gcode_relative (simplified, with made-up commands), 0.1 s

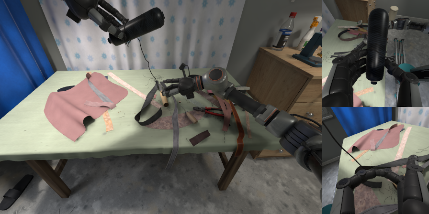R 697 -142 122, 39 84 -38, 87 -47 -16, 0, tips 0 -7 128, 23 84 143, 0 4 131, -23 89 140. L 625 -3 387, -6 -75 -65, -100 8 0, 39, tips 0 29 144, 23 -26 146, 0 -28 147, -23 -25 146. Base. Head -12 38. Camera 136 -16 484, 77 -16 -62, -21 -98 0

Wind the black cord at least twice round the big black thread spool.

T1 G91 G1 X-18.2 Y-11.6 Z4.4
T2 G91 G1 X3.4 Y-0.3 Z-1.5 A0.0 B0.0 C0.0 S24.1
